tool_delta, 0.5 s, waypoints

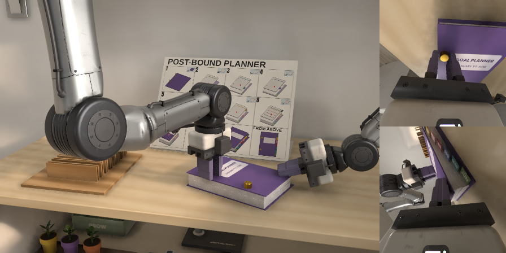R 217 377 869, -93 32 20, 31 95 -7, 0. L 42 374 859, 0 100 0, 70 0 71, 21. Base. Camera 1184, 0 29 96, 100 1 0

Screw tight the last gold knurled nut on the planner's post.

R500502500499500500500 L518505500500500493499 B500500500
